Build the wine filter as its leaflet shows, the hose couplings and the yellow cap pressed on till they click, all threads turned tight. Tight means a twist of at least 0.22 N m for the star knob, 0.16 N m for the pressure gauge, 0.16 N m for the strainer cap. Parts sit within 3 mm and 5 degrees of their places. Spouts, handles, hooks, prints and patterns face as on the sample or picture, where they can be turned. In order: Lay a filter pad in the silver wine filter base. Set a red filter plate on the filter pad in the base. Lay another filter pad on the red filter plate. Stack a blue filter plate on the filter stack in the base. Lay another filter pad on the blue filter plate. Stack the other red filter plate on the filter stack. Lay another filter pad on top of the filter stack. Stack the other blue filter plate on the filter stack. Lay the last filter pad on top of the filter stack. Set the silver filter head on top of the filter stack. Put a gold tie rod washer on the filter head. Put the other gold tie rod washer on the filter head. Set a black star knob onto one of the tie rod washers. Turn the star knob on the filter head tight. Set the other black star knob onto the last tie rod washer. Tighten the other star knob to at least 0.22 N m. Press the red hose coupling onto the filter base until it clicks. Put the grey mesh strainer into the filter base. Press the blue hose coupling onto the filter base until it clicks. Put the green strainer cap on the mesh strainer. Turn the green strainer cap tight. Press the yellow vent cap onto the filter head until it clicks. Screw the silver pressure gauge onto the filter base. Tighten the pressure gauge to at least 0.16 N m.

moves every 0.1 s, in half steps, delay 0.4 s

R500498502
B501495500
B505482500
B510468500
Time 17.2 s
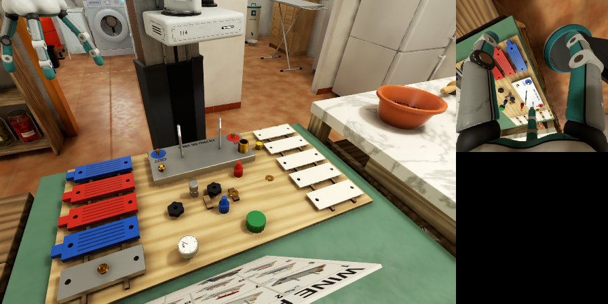C539 R404548389500600500581500559158t500410647i585472647m553573647r447573647l415472647e444430465

B512460500
B512461500
B509470501
B504486501
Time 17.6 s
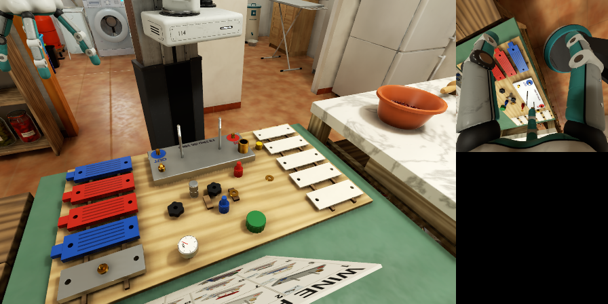C539 R402547387500600500581501559158t500410647i585472647m553573647r447573647l415472647e442430463

hold
R506494510
hold
hold
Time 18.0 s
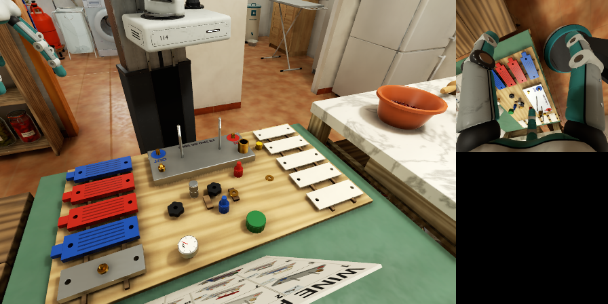C539 R391548372500600501581499559158t500410647i585472647m553573647r447573647l415472647e432430449

hold
hold
hold
hold
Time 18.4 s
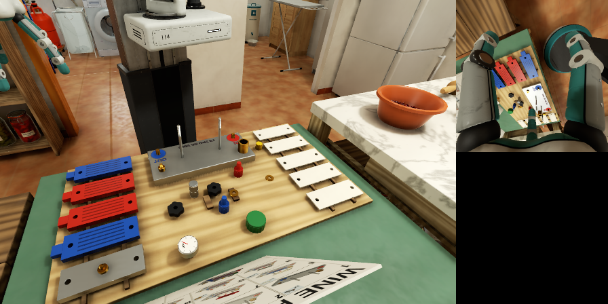C539 R392548374500600500581500559158t500410647i585472647m553573647r447573647l415472647e432430449

Ri501500499l499500499
Ri508498496l492498496
Ri516495491l484495491
Ri523492486l477492486
Ri517494489l483494489
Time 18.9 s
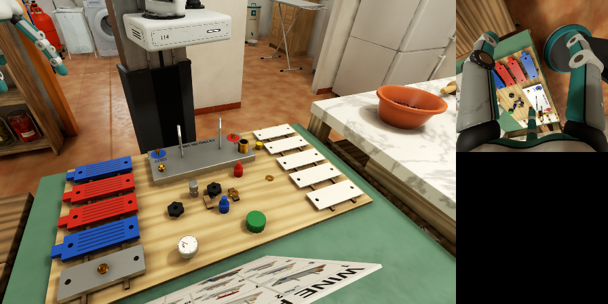C539 R392548373500600500581500559158t500410647i585472647m553573647r447573647l415472647e432430449

Ri512496491l488496491
hold
hold
hold
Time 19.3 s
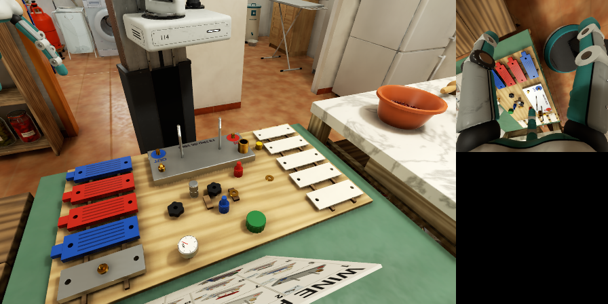C539 R392548373500600500581500559158t500410647i605466636m553573647r447573647l395466636e432430449

R504500502500502500500t500503500m498497500r502498500
R512500504500506500500t500507500m496495500r504495500
R530506507500516500500t500509500m495493500r505493500
R550512508500528500500t500510500m494492500r506492500
R574520511500542500500t500509500m494492500r506492500
R591524514500552500500t500507500m494492500r506491500
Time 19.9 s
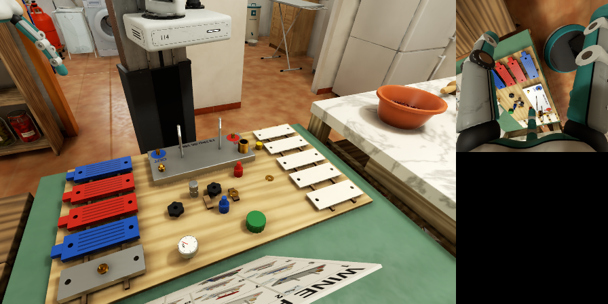C539 R392548373500600500581500559158t500411647i611464631m552572647r448572647l389464631e432430449

R599528516500556500500t500505500m494491500r506491500
R603530516500558500500t500505500m494491500r506491500
R603532518500558500500t500506500m494491500r506491500
R603532518498558498500t500507500m498497500r502497500
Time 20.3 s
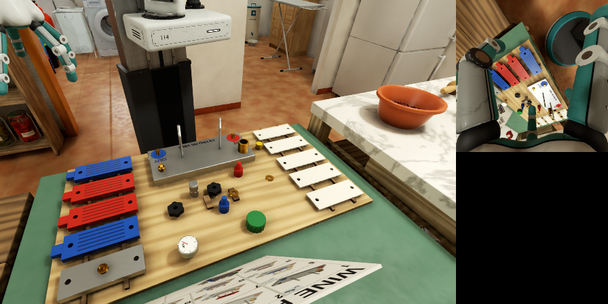C539 R403551375500600500592500540137t500424647i611464631m545562647r455562647l389464631e435429450

R603532516498560498500t500508500m497497500r503497500
R603532516500560498500t500508500m498497500r502497500
R601532516500558498500t500502500i501500499m496495500r504495500l499500499
R601532516500558498500t500518498i499500501m487482497r513482497l501500501
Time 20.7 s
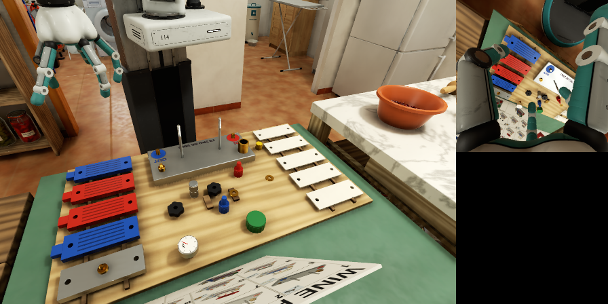C539 R425558378499600501600501498115t500431647i611464631m537551647r463551647l389464631e442428452

R603532516500560498500t500499500i502499498m500499500r500499500l498500498
R601534516500560498500t500498500i502499498m503504500r497504500l498499498
R597534514500556498500t500501500m502503501r498503501l497499497
R593532512500554498500t500502500m501502500r499502500
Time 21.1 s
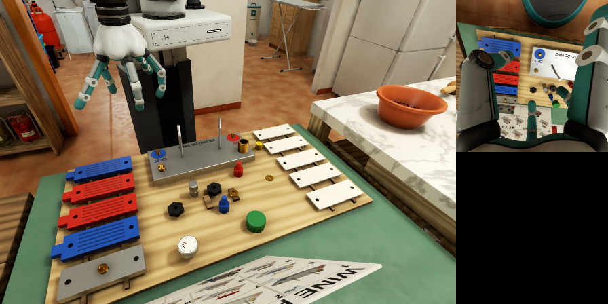C539 R448565381499600500589501455102t500439647i611464631m534547647r466547647l389464631e448428451

R576526511500544498500t500499500m502503500r498503500
R556520510500534498500t500496500
R532512505500520498500
R514506501500510498500
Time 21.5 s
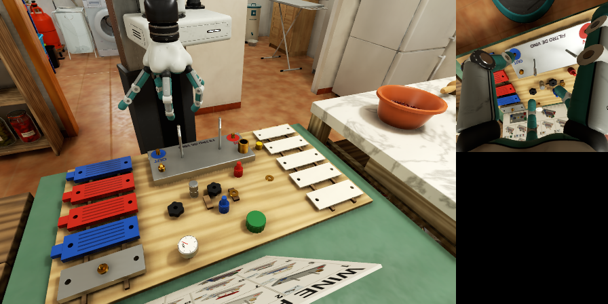C539 R470573384499600500561501421095t500443647i612463630m532544647r468544647l389464631e455430446

hold
hold
hold
R498498502
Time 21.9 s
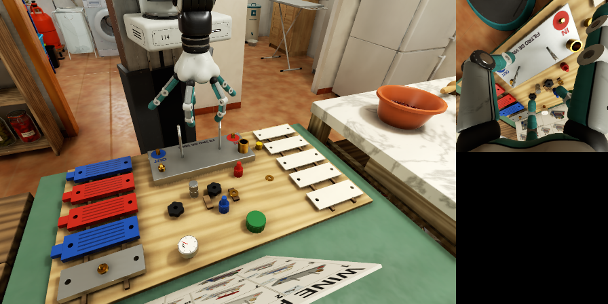C539 R484577386499600500538501408099t500442647i613463629m534547647r466547647l389464630e462433442

hold
hold
hold
hold
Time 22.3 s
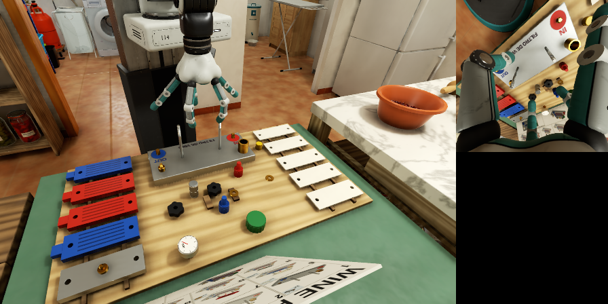C539 R484578386500600500537500407100t500442647i613463629m534547647r466547647l389464630e462433442

hold
R496498502
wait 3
R498494500t500504500m498497500r502497500l499500499
R500486502500498500500t500507500m496494500r504494500
R508474504500486500500t500510500m494492500r506492500
R518466507500472500500t500510500m493491500r507491500l498499498
R535472513500452500500t500511500m493491500r507491500
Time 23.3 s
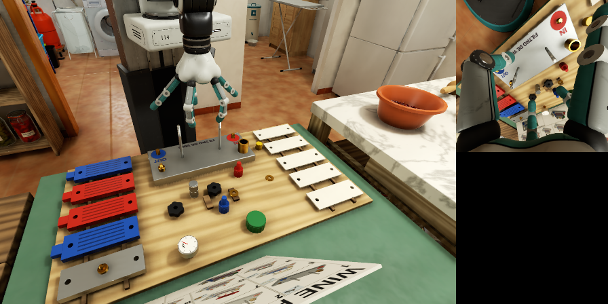C539 R484578386500600500537500407100t500442647i613463629m534547647r466547647l389464630e462433442

R547486516500434500500t500512497i499501501m493491498r507491498l499500499
R555500518500422500500t500501500i500500499m500499500r500499500l498500498
R559510518500418498500t500500501i501500499m500499500r500499500
R561518518500416498500t500512497i499500501m493491497r507491497l499499499
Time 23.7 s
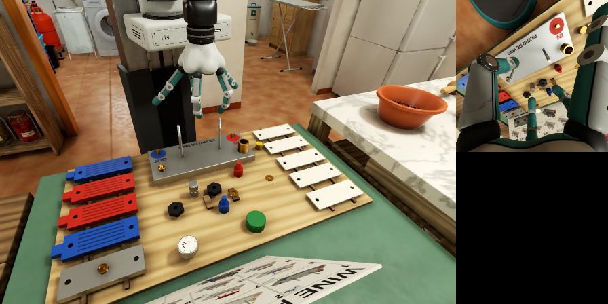C539 R487572387500600500551500414077t500454647i613463629m527538647r472538647l389464631e461431446

R559522520500416500500t500528488i496501504m485479491r515479491l502500501
R559524520500416500500t500501500i500500501m499499500r501499500l498499498
R559526518500416498500t500486505i502500498m506509504r494509504l497499497
R559530520500416498500
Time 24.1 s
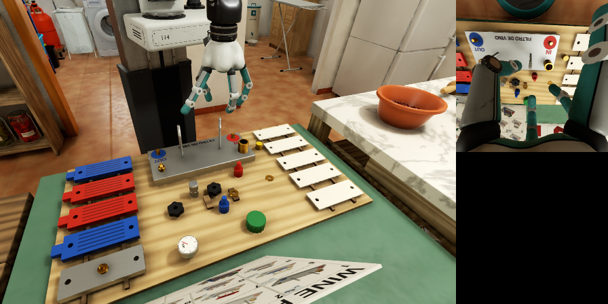C539 R500573391500600500590500457066t500460647i613463629m524533646r476533646l389465631e465431447

R559532520500416500500i502499498
R559534520500416500500i503499497m502502500r498502500
R559536518500416498500
R559538518500416498500
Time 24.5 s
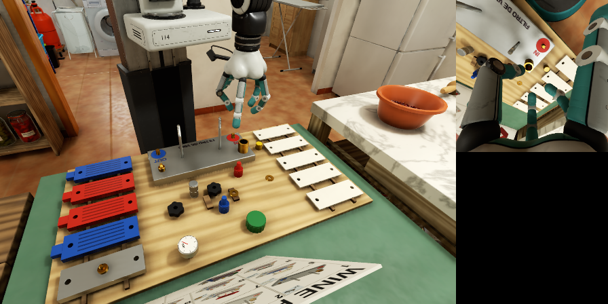C539 R514579395500600500598500521056t500464646i611464631m521529646r479529646l388464630e474435444

R559538520500418500500
R559540520500418500500
R559542518500416498500
R557544518500418498500
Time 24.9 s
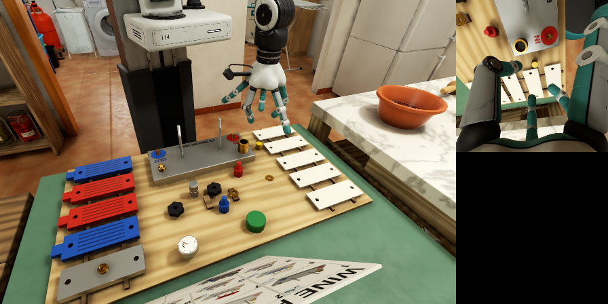C539 R527587399500600500566500575064t500460647i612464630m524533647r476533647l387463629e484441441

R553542518500424498500
R543538514500438498500
R530530509500452500500
R516520505500472500500
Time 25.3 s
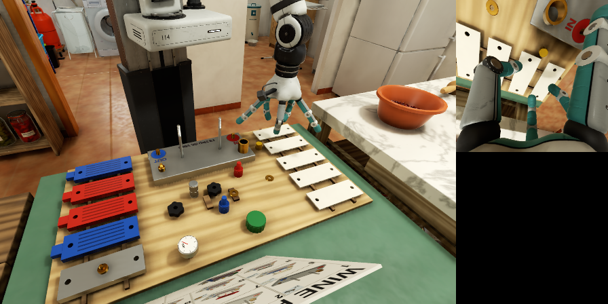C539 R541597403500600500508500600065t500460647i611464631m524533647r476533647l387463629e495449439

R506510504500488498500
R500502502
hold
hold
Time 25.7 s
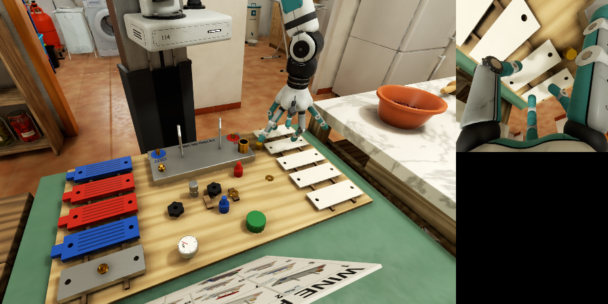C539 R550605406499600500465500594065t500460647i611464631m524533647r476533647l387463629e504457438

R498504498500500500500
R500510498
R500518496500498500500
R500526496500496500500
R500532498
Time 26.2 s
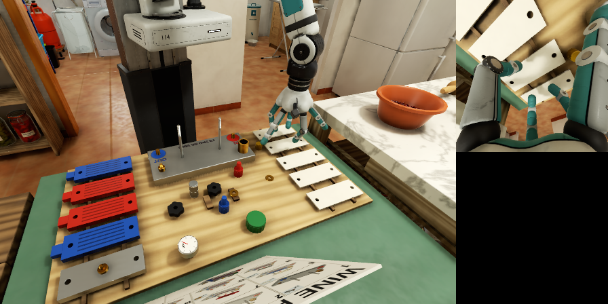C539 R551606406500600500462500593065t500460647i611464631m524533647r476533647l387463629e505458438

R498534500
R498524500
R498512500
hold
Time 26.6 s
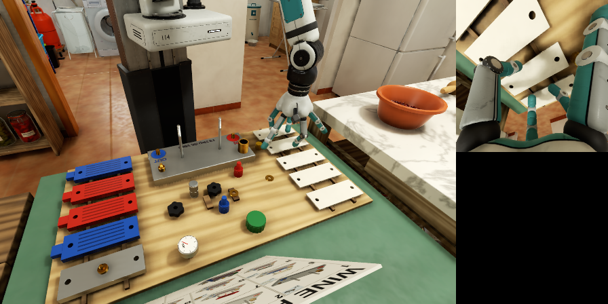C539 R551610405500600500461500592065t500460647i611464631m524533647r476533647l387463629e507461436

hold
hold
Rt500504499i501499498m498498500r501498500
Rm497496500r502496500
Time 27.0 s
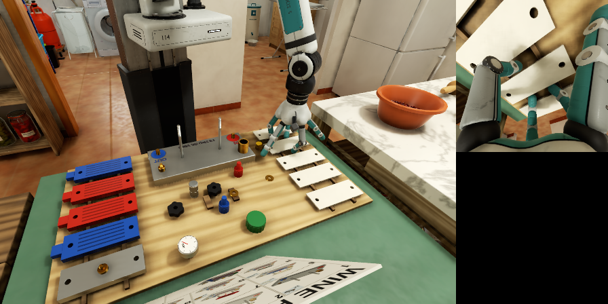C539 R552616405500600500460500592064t500460647i611464631m524533647r477533646l387463629e509465435

Rt500501500m500500501r499500500
Rt500503499i502500498m499498499r501498499l502501502
Rt500507498i500501500m497496498r502496499l506502505
Rt500509497i497501502m496494497r504494498
R498496500i496501503m497495498l506502505
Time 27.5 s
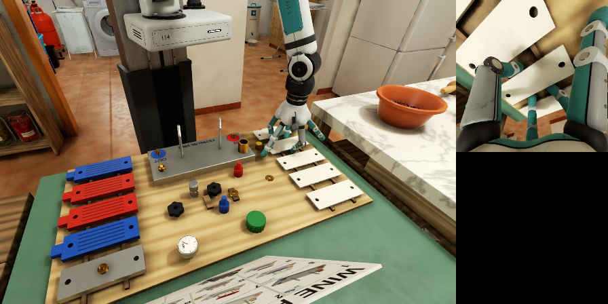C539 R552616405500600500460500592060t500462646i609464633m522531647r478531646l387463629e509465435

R498492500i496501503m497494499l506502505
R496480500t500508498r503494499l506502505
R496464500500502500500i499500500l506502504
R486448497500518500500l506502504
R466436491500542498500l507502504
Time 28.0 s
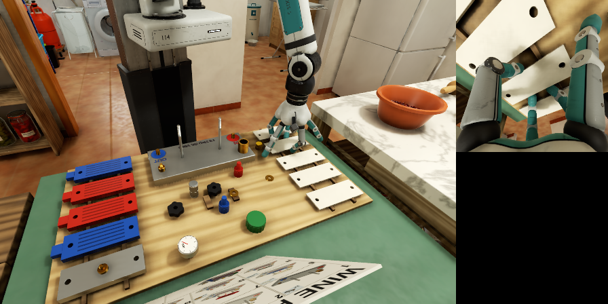C539 R552616405500600500460500592057t500464646i603467638m521530646r479530646l393465634e509465435

R449432486500562498500i503499498l507502504
R441436484500574500500m498494498r502494498l507502504
R439444482500580500500
R437450482500582500500l504501502
